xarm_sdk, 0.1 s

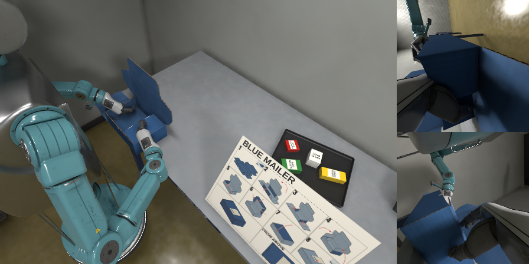R 353 -108 851, 51 57 -64, 1 74 67, 54, tips 15 19 126, 20 85 128, 4 91 126. L 399 115 802, 79 0 -61, 0 100 0, 0, tips 17 -36 124, 23 -49 125, 4 -49 123. Base. Camera 99 -679 1622, 42 45 -79, 74 -67 1
right.set_servo_cartesian([353.0, -107.7, 850.6, 133.9, 22.0, 157.8])
right.set_gripper_position(481)
right.move_thumb(14.9, 18.9, 126.5)
right.move_index(20.3, 85.1, 127.8)
right.move_middle(4.3, 91.4, 125.8)
left.set_servo_cartesian([399.1, 114.6, 801.6, 179.8, 52.6, 179.8])
left.set_gripper_position(0)
left.move_thumb(16.8, -36.3, 124.0)
left.move_index(23.0, -49.0, 125.3)
left.move_middle(4.0, -49.4, 123.1)
base.move(0.0, 0.0, 0.0)

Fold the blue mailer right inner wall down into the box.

right.set_servo_cartesian([358.0, -105.4, 845.1, 137.5, 23.3, 158.6])
right.set_gripper_position(488)
right.move_thumb(15.9, 15.9, 125.5)
right.move_index(20.3, 85.1, 126.8)
right.move_middle(4.3, 91.3, 125.0)
left.set_servo_cartesian([401.3, 116.8, 790.4, 179.6, 54.7, 179.4])
left.move_thumb(17.2, -54.2, 117.4)
left.move_index(20.0, -36.8, 119.2)
left.move_middle(4.1, -48.6, 121.8)
